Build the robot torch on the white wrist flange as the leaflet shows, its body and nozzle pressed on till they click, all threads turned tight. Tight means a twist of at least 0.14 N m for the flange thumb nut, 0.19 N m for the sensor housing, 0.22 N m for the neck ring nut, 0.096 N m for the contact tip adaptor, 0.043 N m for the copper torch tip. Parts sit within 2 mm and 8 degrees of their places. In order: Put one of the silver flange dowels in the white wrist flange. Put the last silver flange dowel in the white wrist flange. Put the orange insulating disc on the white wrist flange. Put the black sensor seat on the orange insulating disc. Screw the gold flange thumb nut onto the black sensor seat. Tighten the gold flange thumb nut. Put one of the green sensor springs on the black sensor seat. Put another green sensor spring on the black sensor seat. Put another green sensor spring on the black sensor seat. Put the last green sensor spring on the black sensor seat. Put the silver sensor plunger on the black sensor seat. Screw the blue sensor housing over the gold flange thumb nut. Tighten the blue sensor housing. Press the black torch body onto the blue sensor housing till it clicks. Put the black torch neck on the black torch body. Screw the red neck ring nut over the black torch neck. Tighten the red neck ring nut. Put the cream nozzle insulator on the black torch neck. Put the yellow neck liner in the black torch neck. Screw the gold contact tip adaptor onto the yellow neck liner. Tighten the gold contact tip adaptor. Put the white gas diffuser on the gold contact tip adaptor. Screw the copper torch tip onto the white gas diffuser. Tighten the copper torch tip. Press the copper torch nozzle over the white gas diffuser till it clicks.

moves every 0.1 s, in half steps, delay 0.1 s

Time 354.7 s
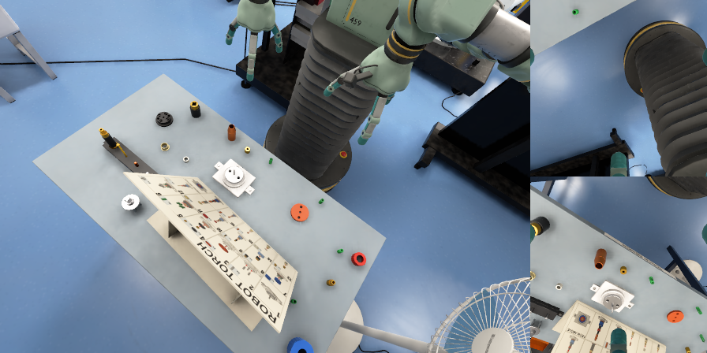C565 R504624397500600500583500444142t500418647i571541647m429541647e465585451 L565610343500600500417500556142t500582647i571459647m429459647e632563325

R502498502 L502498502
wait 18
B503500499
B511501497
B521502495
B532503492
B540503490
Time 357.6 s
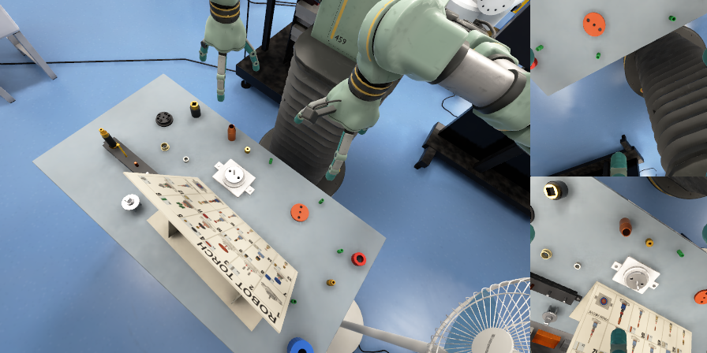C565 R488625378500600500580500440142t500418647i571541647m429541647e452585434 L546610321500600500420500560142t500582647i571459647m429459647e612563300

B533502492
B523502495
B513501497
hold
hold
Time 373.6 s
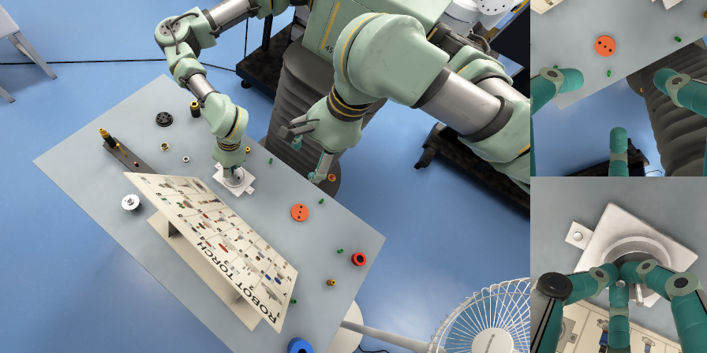C565 R491679335500600500578500438003t500492646i509505646m492505646e456619396 L535610310500600500422500562068t500542647i536479647m464479647e601562287

R500506502
R500504502
R500498502
hold
hold
hold
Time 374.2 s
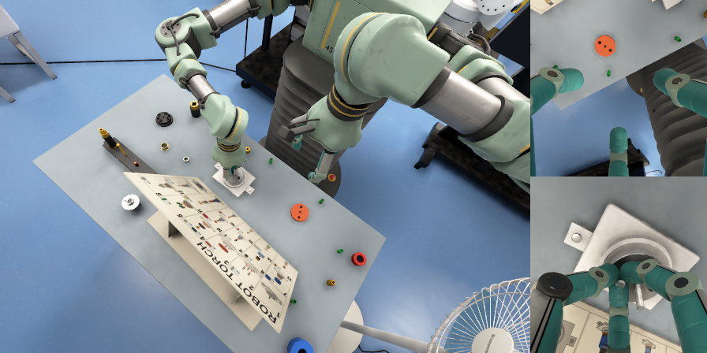C565 R491680335500600500578500438003t500492646i509505646m492505646e456620397 L535610310500600500422500562068t500542647i536479647m464479647e601562287

hold
hold
Rt500504498i493497497m506497497
Rt500501500i499499500m501499500
R500496502t500499500i501501500m499501500
Rt500498500i502501500m498501500
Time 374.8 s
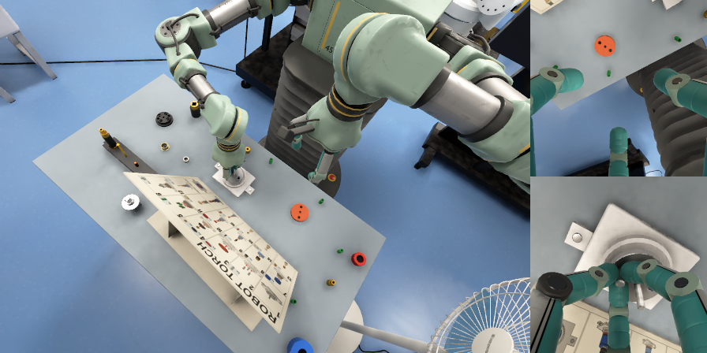C565 R491680335500600500578500438004t500491647i510505646m491505646e456620397 L535610310500600500422500562068t500542647i536479647m464479647e601562287

R502498502t500496499i503502499m497502499
Rt500494500i504502500m496502500
Ri504502500m496502500
Ri502501501
hold
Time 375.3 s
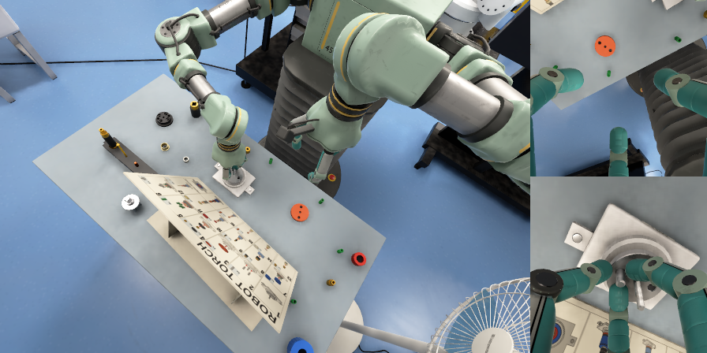C565 R491680335500600500578500438015t500485646i514508646m487508646e456620397 L535610310500600500422500562068t500542647i536479647m464479647e601562287

R500496502t500499500
R500486502
R500466502
R496442501500494500500t500498500i502501500m498501500
R486422500500480500500
R467418496500458500500
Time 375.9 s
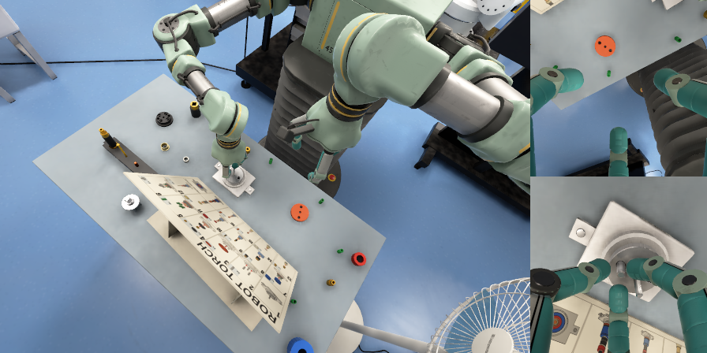C565 R491676335500600500579500438017t500483646i515508647m486508646e456618396 L535610310500600500422500562068t500542647i536479647m464479647e601562287

R442434491498432502500
R418458488498410502500
R403478486498396502500
R397490485498390502500
R395496483498388500500
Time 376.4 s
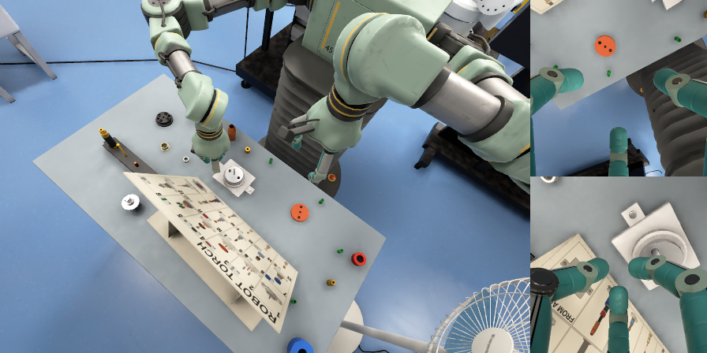C565 R478665333499600499599500484021t500482646i516509647m484509646e452606399 L535610310500600500422500562068t500542647i536479647m464479647e601562287

R395500481498388500500
R394504479498388500500
R396508479496388501500
R398512477496388501500
R402518472496388501500
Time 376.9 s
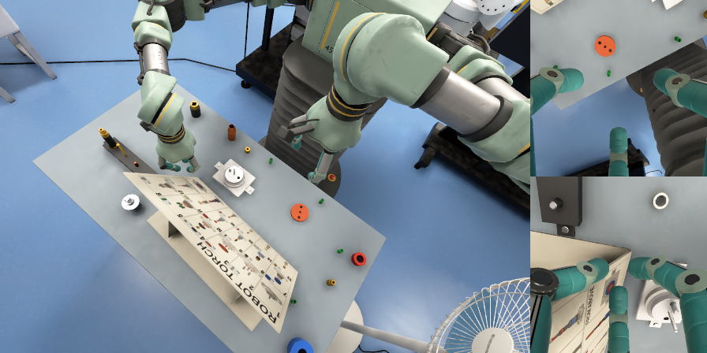C565 R458666329501600498584500555021t500482646i516509647m484509646e450599401 L535610310500600500422500562068t500542647i536479647m464479647e601562287

R405524468496388501500
R417530466496392501500
R439538468496404501500
R464540474496424501500
R484528484498450500500
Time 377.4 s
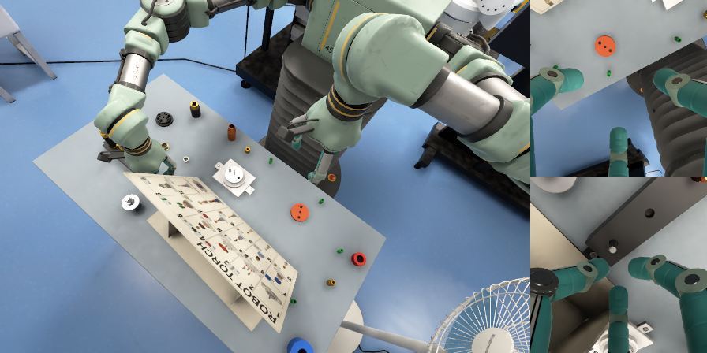C565 R441672323504600498529501596021t500482646i516509647m484509646e454600394 L535610310500600500422500562068t500542647i536479647m464479647e601562287

R495514493498474502500
hold
hold
hold
R502512504
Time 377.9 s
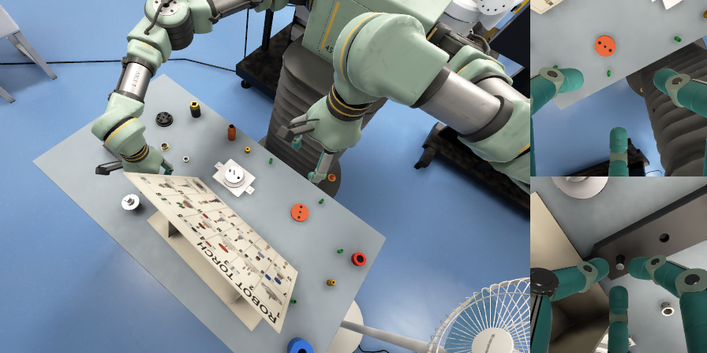C565 R440675321503600497513502599021t500482646i516509647m484509646e456602390 L535610310500600500422500562068t500542647i536479647m464479647e601562287

R502524504
R502532504
R502532502
R502522502
hold
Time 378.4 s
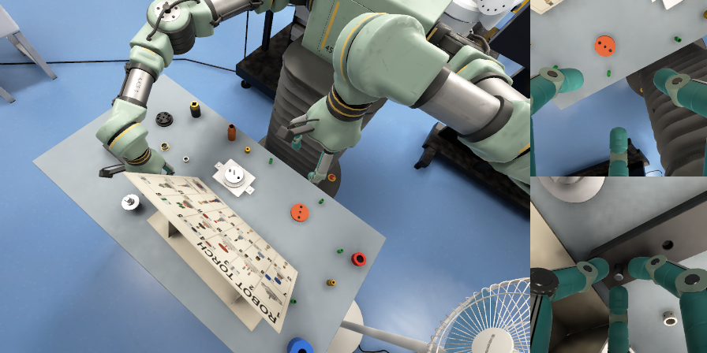C565 R440680321503600497514502599021t500482646i516509647m484509646e457605390 L535610310500600500422500562068t500542647i536479647m464479647e601562287

hold
Rt500504500i496498500m503498500
Rt500505500i495498500m504498500
Ri495498500
Rt500505500i495497500m504498500
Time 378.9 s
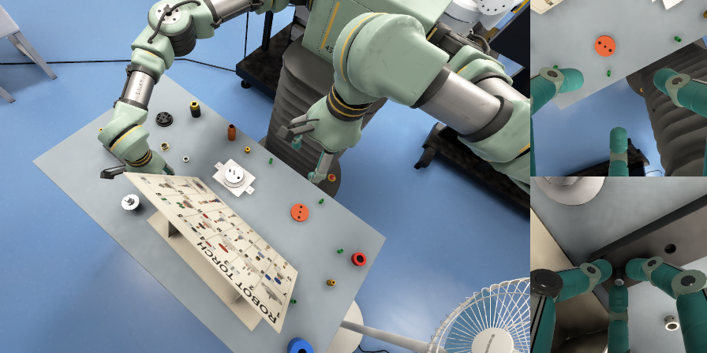C565 R440681321503600497514502599016t500485647i514508647m486508646e457606390 L535610310500600500422500562068t500542647i536479647m464479647e601562287

Rt500505500i495497500m504498500
Rt500505500i495497500m504498500
Rt500505500i495497499m504498500
Rt500501499i497498498m502499499
Rt500504497i493496495m506496496
